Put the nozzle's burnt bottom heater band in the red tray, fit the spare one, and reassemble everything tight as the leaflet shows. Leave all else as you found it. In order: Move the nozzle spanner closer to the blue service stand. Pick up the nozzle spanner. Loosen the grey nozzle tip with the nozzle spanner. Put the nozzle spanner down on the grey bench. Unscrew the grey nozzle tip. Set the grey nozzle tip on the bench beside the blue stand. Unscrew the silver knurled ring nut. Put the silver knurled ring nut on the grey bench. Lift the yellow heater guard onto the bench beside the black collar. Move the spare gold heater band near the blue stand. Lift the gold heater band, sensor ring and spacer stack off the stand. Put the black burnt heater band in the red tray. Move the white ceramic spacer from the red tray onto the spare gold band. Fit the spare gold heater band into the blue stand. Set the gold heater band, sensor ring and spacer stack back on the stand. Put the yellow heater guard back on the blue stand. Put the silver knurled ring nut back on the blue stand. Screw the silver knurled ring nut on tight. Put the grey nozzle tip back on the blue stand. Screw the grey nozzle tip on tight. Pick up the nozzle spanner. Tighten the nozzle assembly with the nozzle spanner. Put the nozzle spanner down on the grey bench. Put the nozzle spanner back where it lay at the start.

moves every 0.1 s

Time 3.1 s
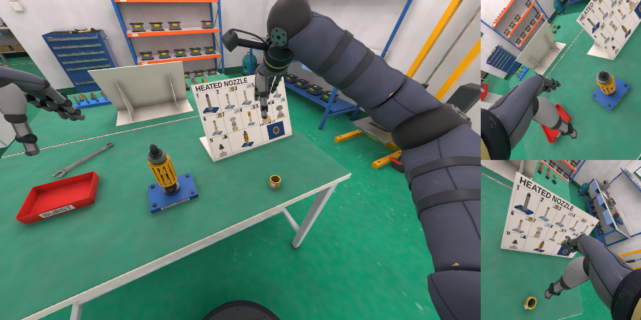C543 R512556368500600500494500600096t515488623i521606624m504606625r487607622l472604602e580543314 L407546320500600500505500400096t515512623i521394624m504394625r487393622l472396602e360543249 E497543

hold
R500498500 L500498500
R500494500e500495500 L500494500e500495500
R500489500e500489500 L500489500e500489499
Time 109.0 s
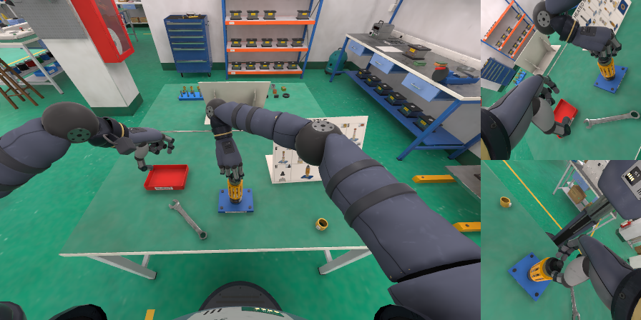C548 R491621341501600499530499405030t515524624i524569625m507569625r490541566l479540559e539562316 L437595334500600500451500413038t515490614i515417615m507456574r490460566l479461560e365570265 E500548

R501500500501549500500
R502500500500555500500e552505502
R502500500500556501500
R501499500500557501500e561502495
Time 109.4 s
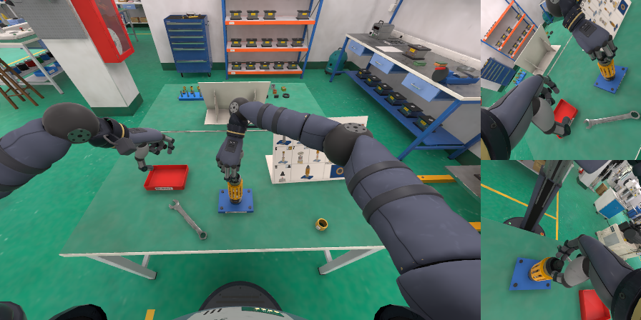C548 R492622341501600500456500410030t515524624i524569625m507569625r490541566l478539560e558564316 L437595334500600500450500413038t515490614i515417615m507456574r490460566l479461560e365570264 E500548

R500499499500557501500
R500499500500556501500
R500499499500553501500e547490487
R500499499500547501500e536478489
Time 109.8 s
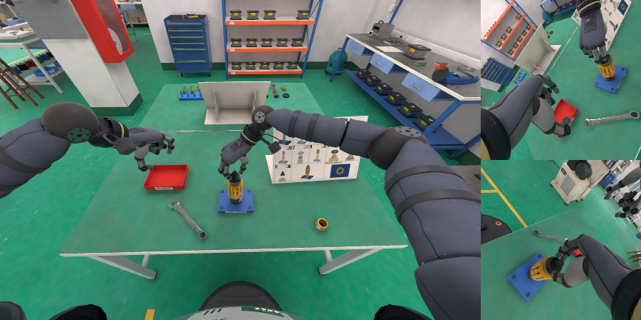C548 R492621342501600499405501470030t515524624i524569625m507569625r490541566l478539560e580562312 L437595334500600500450500413038t515490614i515417615m507456574r490460566l479461560e365570264 E500548

R500499500501542501500
R500500500501538501500e513468495
R499500499500534501500
R500499499500532500500e503482498
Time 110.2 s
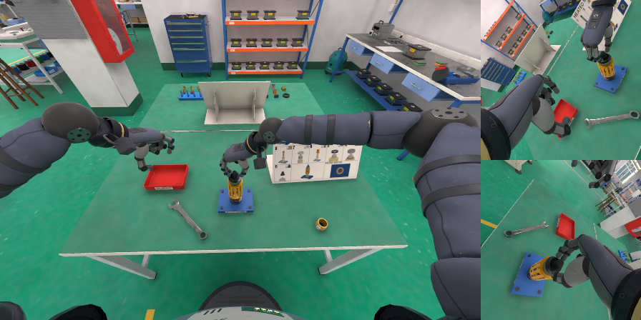C548 R492621342500600500403500526030t515524624i524569625m507569625r490541566l478539560e586549310 L437595334500600500450500413038t515490614i515417615m507456574r490460566l479461560e365570265 E500548

R500499499500531500500e502498499
R500500499500533500500
R500500500500535500500
R499499501500537501500
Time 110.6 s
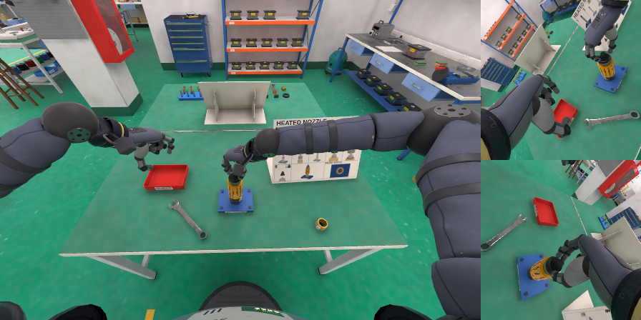C548 R492621341500600500426500568030t515524624i524569625m507569625r490541566l478539560e586550310 L437595334500600500451500413038t515490614i515417615m507456574r490460566l479461560e365570265 E500548

R499500501500544500500
R499500500501552500500e468510513
R499500500501556500500
R499500500500556499500
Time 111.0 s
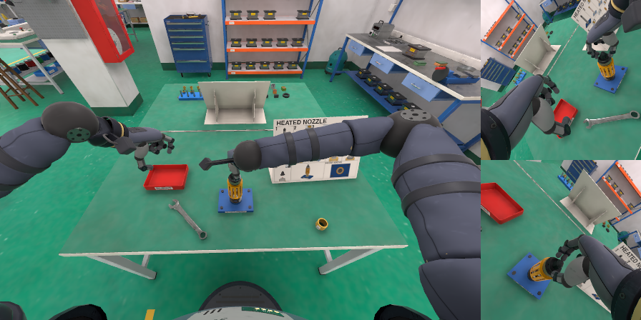C548 R491621342499600501489499599030t515524624i524569625m507569625r490541566l478539560e574555314 L437595334500600500451500413038t515490614i515417615m507456574r490460566l479461560e365570265 E500548

R500500500499556499500e450513509
R500500500500556499500e448509506
R500501499499556498500e449498503
R500501498499554499500e451483501 Le500499500
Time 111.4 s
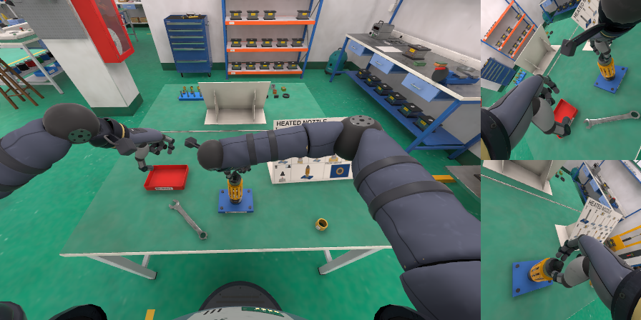C548 R492622342499600500565500576030t515524624i524569625m507569625r490541566l478539560e554560317 L437596334500600500450500413038t515490614i515417615m507456574r490460566l479461560e365570264 E500548

R500499499500536499500e468482500
R500499499500515499500
hold
Rt500504500i500498500m500497500
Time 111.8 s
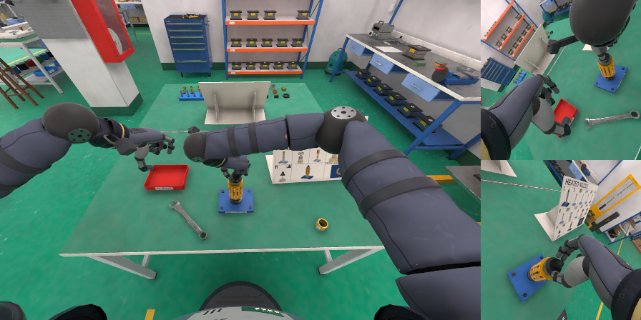C548 R492621341500600501586499551030t515524624i524569625m507569625r490541566l478539560e546555317 L437596334500600500450500413038t515490614i515417615m507456574r490460566l479461560e365570264 E500548

R501500500t500505500i500497500m500495500
Rt500505500i500497500
Rt500505500i500497500m500495500
Rt500504500i500497500m500495500
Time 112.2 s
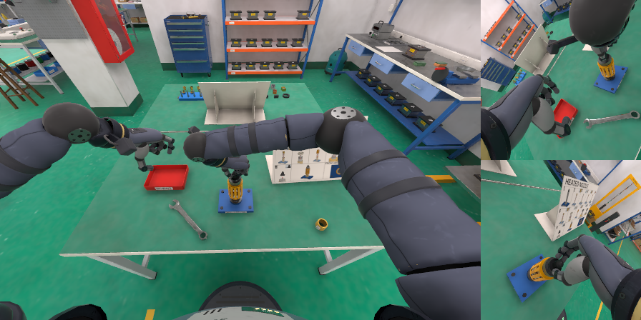C548 R492621341500600501586499551020t515530624i524566625m507564625r490541566l478539560e546555317 L437596334500600500450500413038t515490614i515417615m507456574r490460566l479461560e365570264 E500548

Rt500504500i500497500m500495500
Rt500499500i500497501m499500500
Ri500497501
Ri500495500
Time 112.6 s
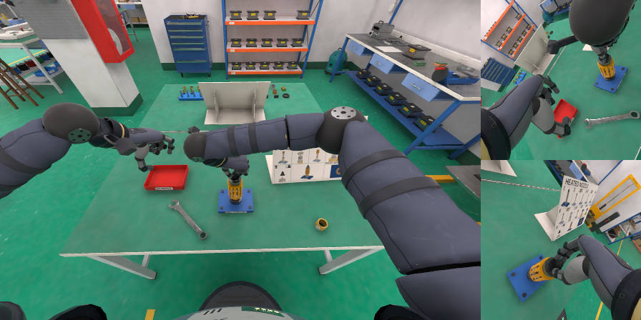C548 R492621341500600501586499551018t515530625i524562626m506562625r490541566l478539560e546555317 L437596334500600500451500413038t515490614i515417615m507456574r490460566l479461560e365570264 E500548

Ri500493500
Rt500507499i499496499m500497499
Rt501512497i499495498m500494498r500500497l501500497
R500500499500497500500t500510497m500496498
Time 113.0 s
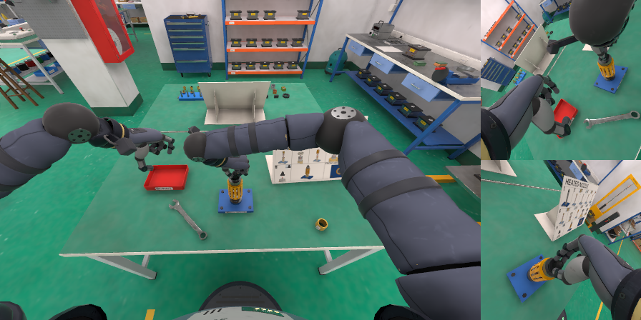C548 R492621341500600501586500551014t515531625i524560626m506561625r490541565l479539559e546555317 L437596334500600500451500413038t515490614i515417615m507456574r490460566l479461560e365570264 E500548

R500500500500479500500t501511497i499493497m500495498r500500497
R500499500500458500500t501512497i498492497m500494498r500500497l501501497e527485501
R501499500500447500500t500514496i498492497m500493497 Le500500500
R502499499500444500500t499514495m500493497r500500497l500500498e543480497
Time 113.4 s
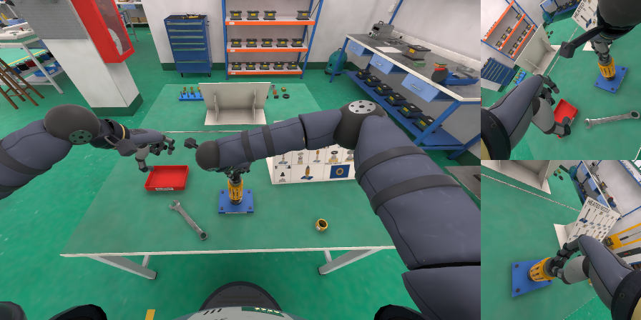C548 R491622342500600500550500587011t518533624i523558625m506560625r490540561l479540555e556551317 L437596334500600500451500413038t515490614i515417615m507456574r490460566l479461560e365570264 E500548

R502499500500444500500t498516495i499492498m500492497r500500497l500500498
R501500500500444500500t498518494i499491497l500500498e548487491
R502500500500443501500t497519493m500491496r500501498l500501498
R502499500500444501500r500501498e540491487
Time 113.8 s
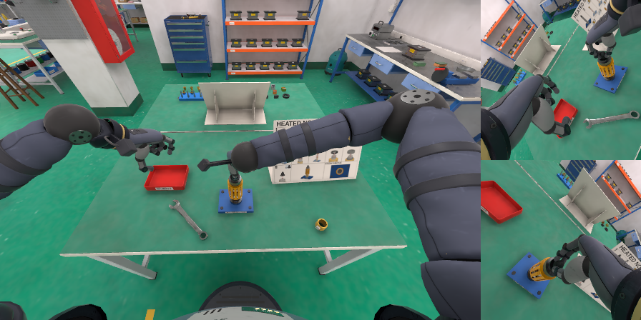C548 R491622341500600500470500595011t518533624i524558625m506560625r490541558l479540553e575545314 L437596334500600500450500413038t515490614i515417615m507456574r490460566l479461560e365570264 E500548

R501500500500453501500l500501499
R501500500500463500500e512484493
R501500500499467500500i498492497r499501499l500501499e501476495
R501500500499470500500
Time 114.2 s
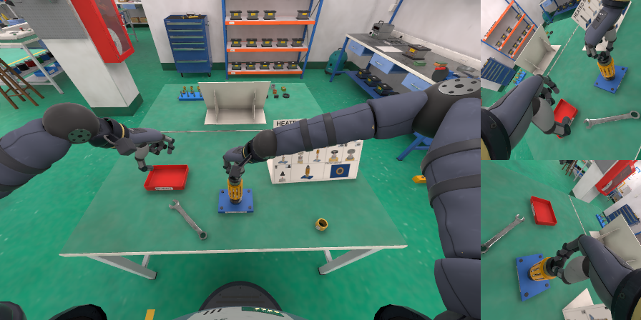C548 R491621341501600500425500566010t517534624i524558625m507560625r490541557l478541552e581537310 L437596334500600500450500413038t515490614i515417615m507456574r490460566l479461560e365570264 E500548

R501499501500474501500
R501499502500476501500t497516495i498493498r500501499e509516500
R501500502500477501500t496512496i499495499m499492497e515536501
R501500501500477500500t497514495i499494498e513543501
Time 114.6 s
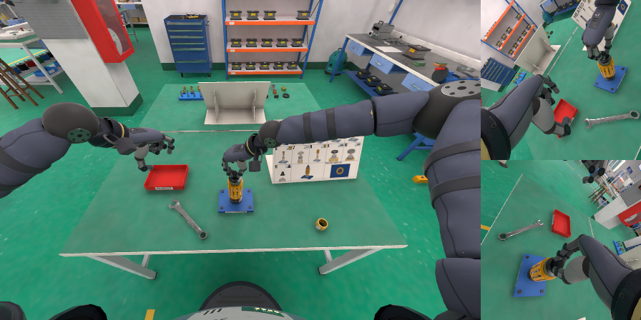C548 R491621341500600500404500528011t517533624i524558625m506560625r490542556l478542551e584542310 L437595334500600500450500413038t515490614i515417615m507456574r490460566l479461560e365570265 E500548

R500500502500472500500t497517494m499491496r500501500e508549501
R500500502500464500500t497519493i498492497m500490495e497555502
R501500502500458500500i498493497
R500500502500452500500
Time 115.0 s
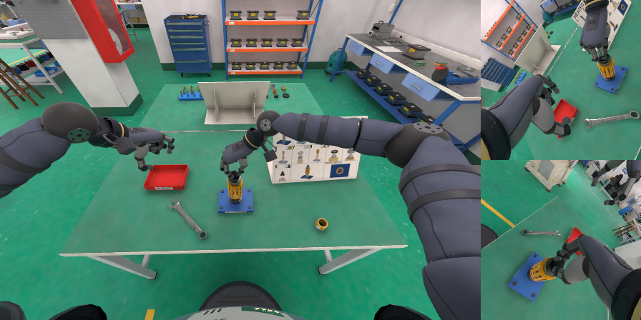C548 R491621341500600500402500479011t517534624i524558625m506560625r490543556l478542551e582561311 L437595334500600501451500413038t515490614i515417615m507456574r490460566l479461560e364570265 E500548

R500500502500447500500t497518493
R499500501500444500500
R499499501500443499500e439499511
R499499501500443499500
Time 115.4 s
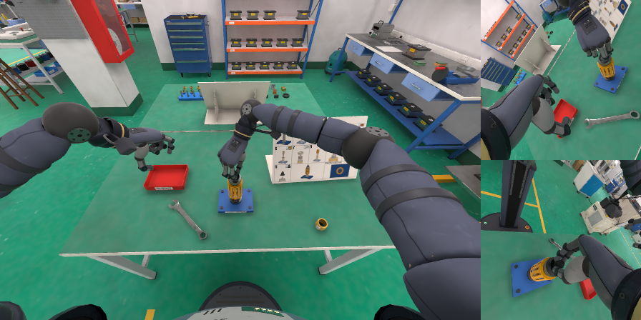C548 R492621341499600500447500415011t517534624i524558625m506560625r490543556l478542551e562565316 L437595334500600500451500413038t515490614i515417615m507456574r490460566l479461560e364570265 E500548

R499499500500443499500
R499499500500443499500e444490499
R499499500500446499500t497514495i499495498m499491496
R499499499500464498500t499506499i500498500m500497499
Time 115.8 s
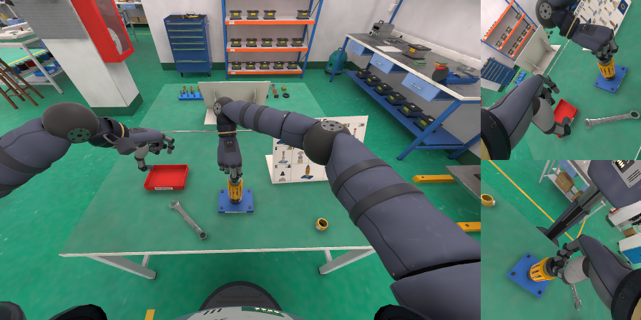C548 R492621342499600499525500403011t517534624i524558625m506560625r490543556l478542551e541562316 L437595334500600500451500413038t515490614i515417615m507456574r490460566l479461560e365570264 E500548

Rt500499500i500501500m500501500
R499499499501497499500t500498500i500502500m501502500
Rt499498500i500503500m500504500
Rt499497500i500504500m500504500
